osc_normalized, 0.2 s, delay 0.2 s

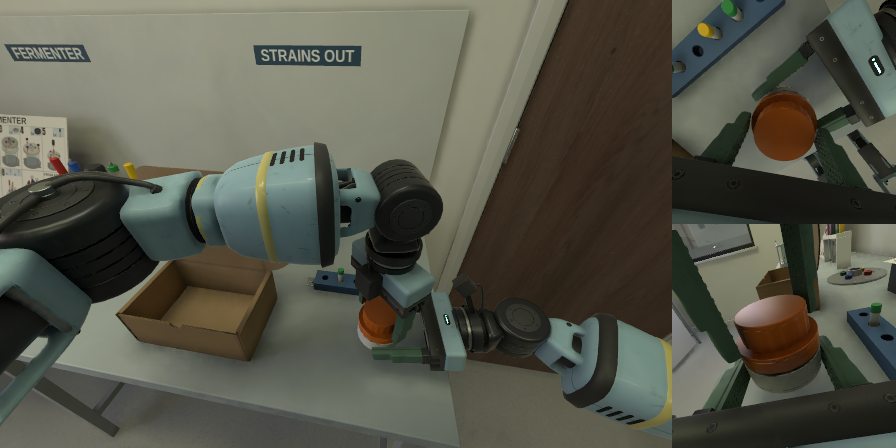R 463 -71 877, 9 98 -18, 100 -10 0, 71. L 462 -71 922, 0 0 -100, -85 -53 0, 72. Base. Head 0 36. Camera 219 0 1273, 81 0 -59, 0 -100 0

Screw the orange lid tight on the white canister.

[0.000, 0.000, 0.000, 0.000, 0.000, 0.000, -0.01, 0.000, 0.000, 0.003, 0.001, 0.002, 0.610, -0.31, 0.000, 0.000, 0.000, 0.000, 0.000]
